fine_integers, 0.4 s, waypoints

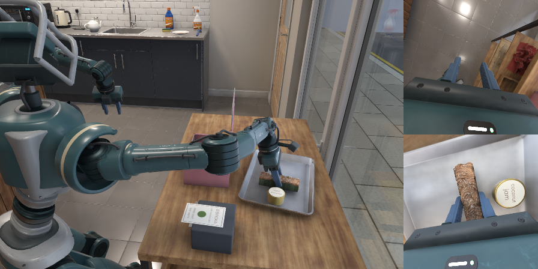R 527 -535 32, 12 -32 -94, -95 -32 -1, 36. L 399 179 149, 26 23 -94, 63 -77 -1, 44. Base. Camera -291 -811 662, 70 53 -48, 60 -80 0
52714,-53466,3229,23691,-16966,4344,3584,39867,17923,14898,-27987,-9961,-4912,4377,0,0,0

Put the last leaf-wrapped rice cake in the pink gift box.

53515,-52867,12229,23777,-15865,5452,3380,39815,17888,14943,-28034,-9821,-5002,4377,4,11,-2
